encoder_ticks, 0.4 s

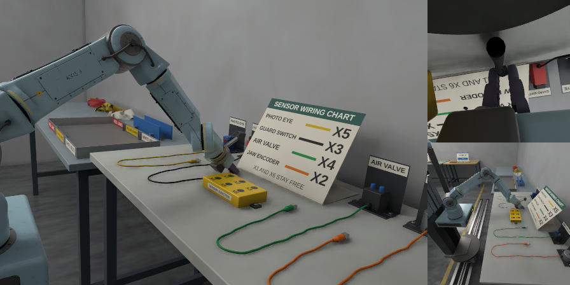R joints -23 56 -22 89 143 19 43, 773 109 17, 76 8 -65, -11 99 0, 12. Torso joints 523. Base. Camera 110 -685 351, 57 79 -23, 82 -57 7
1786,2690,1797,3065,3673,2261,2538,12,523,0,0,2048

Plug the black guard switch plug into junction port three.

1797,2629,1816,3081,3598,2213,2514,0,523,0,0,2048
